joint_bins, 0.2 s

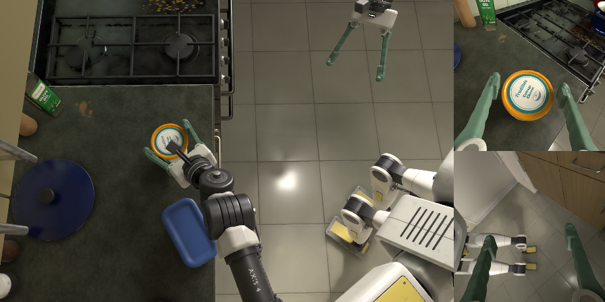R joints 117 35 -62 110 -73 31 -95, 471 -34 132, -31 69 -66, 94 13 -30, 124. L joints -17 111 50 111 -33 -15 -65, 727 431 124, 80 -16 -58, -20 -98 -1, 105. Torso joints 328. Camera 437 559 1030, 17 -21 -96, -77 -63 1

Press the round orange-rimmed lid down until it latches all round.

128 128 128 128 128 128 128 255 133 129 129 128 123 131 131 217 128
